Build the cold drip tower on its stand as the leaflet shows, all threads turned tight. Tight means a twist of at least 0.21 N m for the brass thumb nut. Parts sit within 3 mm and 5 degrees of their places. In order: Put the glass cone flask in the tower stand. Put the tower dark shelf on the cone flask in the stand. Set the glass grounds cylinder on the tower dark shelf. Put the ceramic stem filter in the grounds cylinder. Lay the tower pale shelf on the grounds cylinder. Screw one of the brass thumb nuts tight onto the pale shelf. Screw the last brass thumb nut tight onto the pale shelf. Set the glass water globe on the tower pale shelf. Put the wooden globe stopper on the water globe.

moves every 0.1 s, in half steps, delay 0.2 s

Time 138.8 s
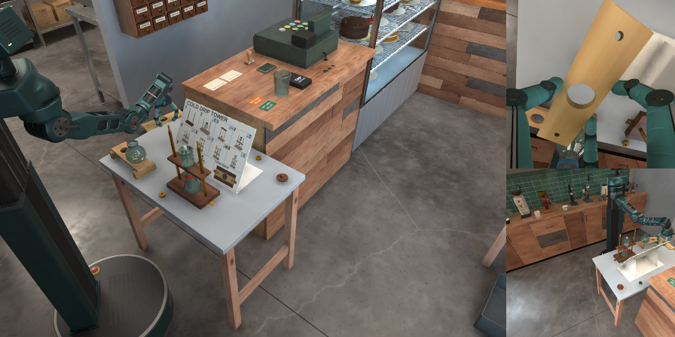C542 R387754628500600500564500423068t500451652i534520652m466520651e370705556

R501458498t500523495i494485497m506485497e501458498
R500454500i494485497m506485497e500456500
R500456500i494485497m506485497e500458500
R500458500i494485497m506485497e500460500
R500460500i494485497m506485497e500460500
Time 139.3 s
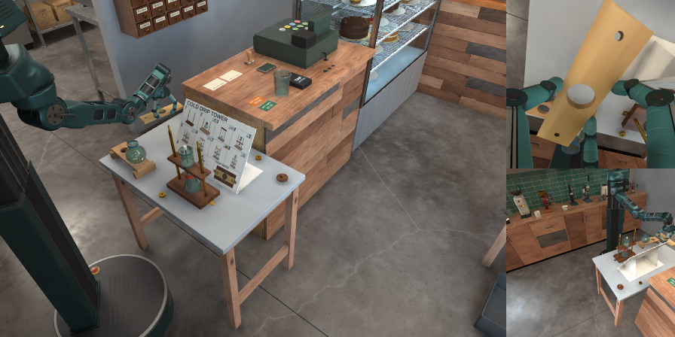C542 R387743628500600500564500423068t500451652i534520652m466520651e370694556

R500460500i494485497m506485497e500460500
R500460500i494485497m506485497e500460500
R500458500i494485497m506485497e500460500
R500460500i494485497m506485497e500460500
R501460498i494485497m506485497e500460500
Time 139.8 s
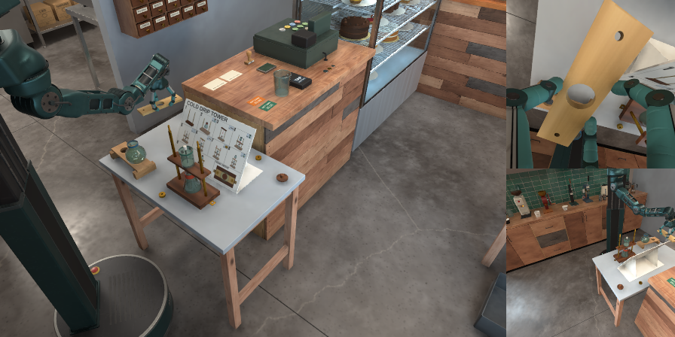C542 R387732628500600500564500423068t500451652i534520652m466520651e370684556

R499460498i494485497m506485497e501460498
R500456500i494485497m506485497e500458500
R500460500i494485497m506485497e500460500
R500460500i494485497m506485497e500460500
R500460500i494485497m506485497e500460500
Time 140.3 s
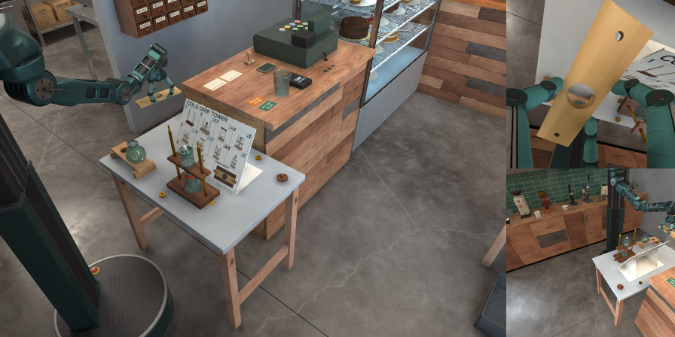C542 R387721628500600500564500423068t500451652i534520652m466520651e370673556

R500460500i494485497m506485497e500460500
R500460500i494485497m506485497e500460500
R501464498i494485497m506485497e501462498
R500470500i494485497m506485497e501462498
R500478500i494485497m506485497e501470498
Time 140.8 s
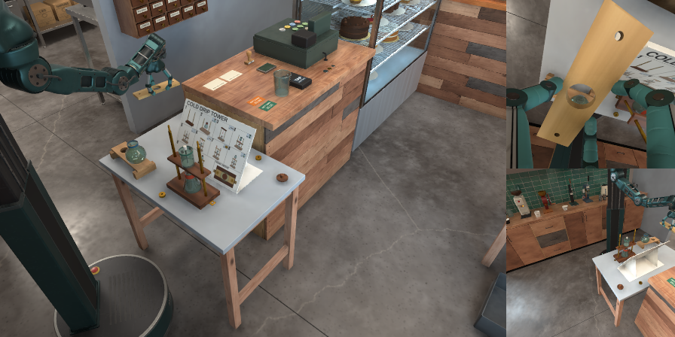C542 R387711628500600500564500423068t500451652i534520652m466520651e370662556

R500484500i494485497m506485497e500482500
Ri494485497m506485497
Ri494485497m506485497
Ri494485497m506485497
Ri494485497m506485497
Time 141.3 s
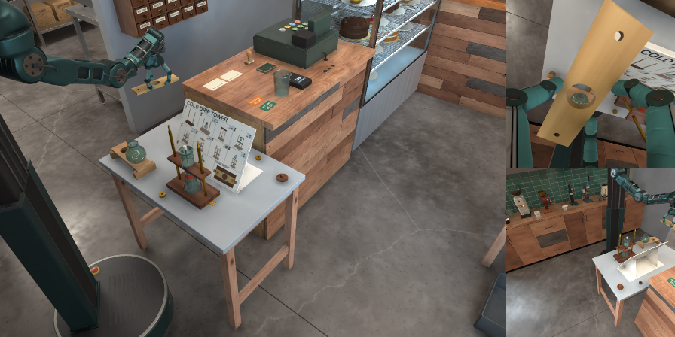C542 R387706628500600500564500423068t500451652i534520652m466520651e370656556

Ri494485497m506485497
R501498496500502500500i494485497m506485497
R506498485500508500500i494485497m506485497
R515496471500516500500i494485497m506485497
R523494457500526500500i494485497m506485497
R528494446500532500500i494485497m506485497
R532494439500534500500i494485497m506485497
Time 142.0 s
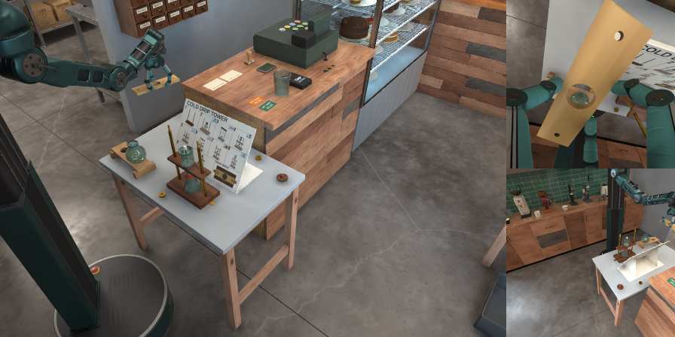C542 R388706626500600500559500419068t500451652i534520652m466520651e370660553

R533492435500534500500i494485497m506485497
R533490430500536500500i494485497m506485497
R534490426500536500500i494485497m506485497
R535488423501536498500i494485497m506485497
R535488416498534499500i494485497m506485497
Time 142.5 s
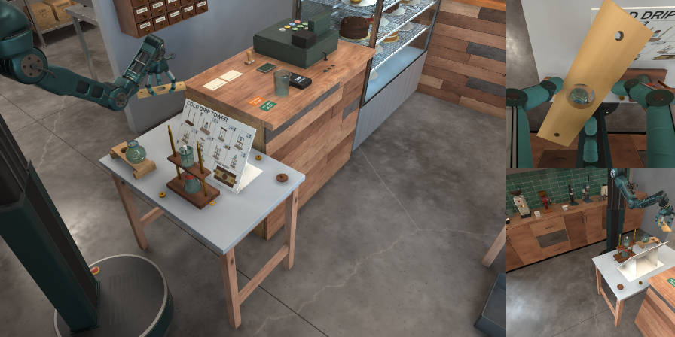C542 R397704610500600500532500405068t500451652i534520652m466520651e371673541

R534486410498534499500i494485497m506485497
R537486409500534500500i494485497m506485497
R536488411500536500500i494485497m506485497
R534492410498536499500i494485497m506485497
R534496412498536499500i494485497m506485497
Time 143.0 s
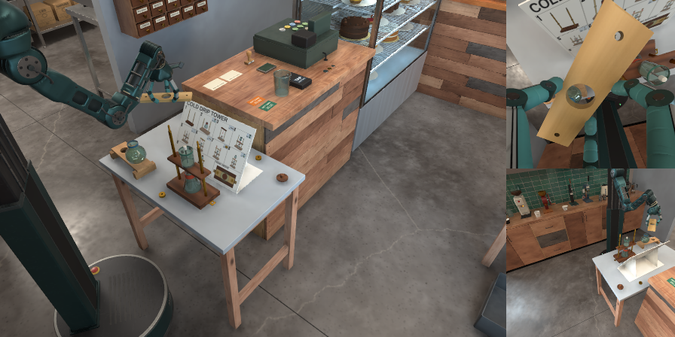C542 R406701587501600501500501400068t500451652i534520652m466520651e371682528

R532500418500534500500i494485497m506485497
R531506422500534500500i494485497m506485497
R530514425498534499500i494485497m506485497
R531520430498536499500i494485497m506485497
R530524434500534500500i494485497m506485497
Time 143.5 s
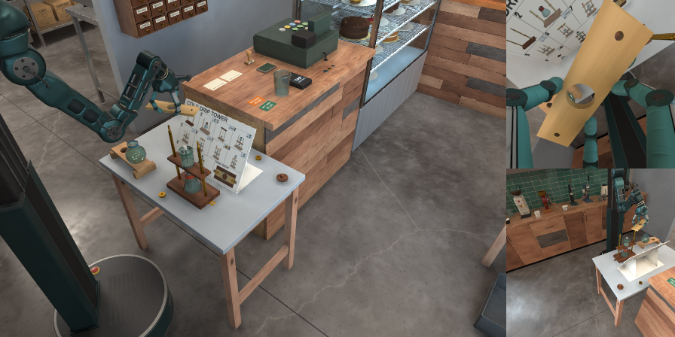C542 R415700565501600501468502405068t500451652i534520652m466520651e371687516

R526530439500532500500i494485497m506485497
R522532444501530498500i494485497m506485497
R516532459501524498500i494485497m506485497
R512528474498514499500i494485497m506485497
R505516489498506499500i494485497m506485497
